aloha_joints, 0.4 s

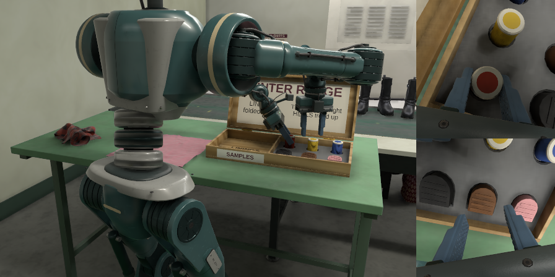R joints 83 43 -94 89 -96 82 4, 508 -232 116, 0 -2 -100, 67 -74 1, 48. L joints 79 -2 -113 50 -69 31 -21, 582 -123 49, 24 -54 -81, -91 -42 1, 34. Torso joints 428. Base. Camera -670 -681 493, 76 57 -31, 60 -80 0
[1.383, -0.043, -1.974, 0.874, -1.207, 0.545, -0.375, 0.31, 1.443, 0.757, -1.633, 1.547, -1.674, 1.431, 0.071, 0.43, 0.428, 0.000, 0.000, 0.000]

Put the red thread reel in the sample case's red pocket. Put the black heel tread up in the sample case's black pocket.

[1.368, -0.046, -1.972, 0.859, -1.207, 0.541, -0.389, 0.41, 1.443, 0.757, -1.633, 1.547, -1.674, 1.431, 0.071, 0.43, 0.428, 0.000, 0.000, 0.000]
